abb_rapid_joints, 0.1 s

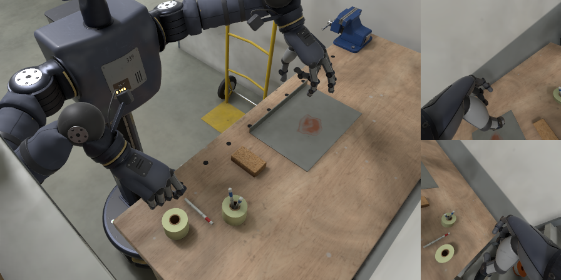R joints 87 53 -55 115 82 -90 36, 493 -187 343, -4 2 -100, 91 41 -3, 29, tips 17 15 109, 16 75 108, 6 44 75, -10 40 67, -21 39 60. L joints 102 53 -66 106 76 -97 50, 535 238 397, 0 0 -100, -100 0 0, 36, tips 19 -7 125, 21 -85 125, 6 -32 90, -14 -121 116, -31 -112 97. Torso joints 766. Camera 823 -350 933, -46 44 -77, 71 70 -2
T_ROB_R: MoveAbsJ [86.5,53.4,-55.4,115.4,82.1,-90.2,35.7], vmax, fine, tool0;
T_ROB_R: g_MoveTo 29.3;
T_ROB_R: Set_thumb [16.5,15.1,109.3];
T_ROB_R: Set_index [16.3,75.1,108.4];
T_ROB_R: Set_middle [6.0,43.5,74.6];
T_ROB_R: Set_ring [-10.2,39.7,66.5];
T_ROB_R: Set_little [-21.3,39.4,60.1];
T_ROB_L: MoveAbsJ [101.7,52.5,-66.4,106.4,76.2,-97.1,50.0], vmax, fine, tool0;
T_ROB_L: g_MoveTo 36.1;
T_ROB_L: Set_thumb [18.9,-7.4,124.5];
T_ROB_L: Set_index [20.8,-85.4,125.1];
T_ROB_L: Set_middle [5.7,-31.7,90.2];
T_ROB_L: Set_ring [-14.1,-120.9,116.0];
T_ROB_L: Set_little [-31.3,-111.7,97.3];
Set_torso [765.5];

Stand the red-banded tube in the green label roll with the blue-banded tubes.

T_ROB_R: MoveAbsJ [78.3,51.9,-54.7,116.6,81.1,-83.8,27.5], vmax, fine, tool0;
T_ROB_R: g_MoveTo 16.7;
T_ROB_R: Set_thumb [17.5,25.1,106.3];
T_ROB_R: Set_index [16.9,68.7,107.5];
T_ROB_R: Set_middle [6.4,43.3,74.6];
T_ROB_R: Set_ring [-10.3,39.7,66.4];
T_ROB_R: Set_little [-21.1,39.5,60.1];
T_ROB_L: MoveAbsJ [101.6,52.6,-66.5,106.5,76.2,-97.0,50.0], vmax, fine, tool0;
T_ROB_L: Set_index [20.6,-86.0,125.0];
T_ROB_L: Set_middle [5.7,-31.7,85.2];
T_ROB_L: Set_ring [-14.2,-120.9,116.0];
T_ROB_L: Set_little [-31.3,-112.0,97.0];
Set_torso [766.5];
